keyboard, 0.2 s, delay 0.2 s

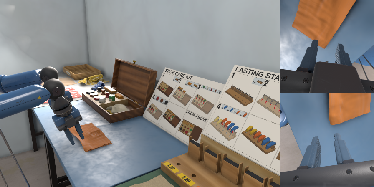R -254 467 860, 24 96 16, 80 -29 52, 31. L -340 464 1054, 23 96 17, -57 27 -78, 39. Base. Camera 548, 0 31 95, 100 0 0

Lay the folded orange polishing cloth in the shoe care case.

R> d2 r3 s11 k2 j2 z2 L> d9 r3 s3 k3 q7 j1 z7
